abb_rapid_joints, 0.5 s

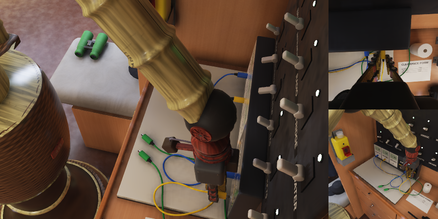R joints 6 20 31 88 3 33 -11, 657 -54 952, 15 1 -99, 6 -100 0, 14. Torso joints 260. Camera 638 -366 1648, -18 57 -80, 95 30 0
MoveAbsJ [5.6,20.0,30.7,87.5,2.6,33.1,-11.2], vmax, fine, tool0;
g_MoveTo 13.6;
Set_torso [259.7];

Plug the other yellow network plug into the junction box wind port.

MoveAbsJ [5.4,21.4,29.9,85.7,2.4,34.2,-10.8], vmax, fine, tool0;
g_MoveTo 0.0;
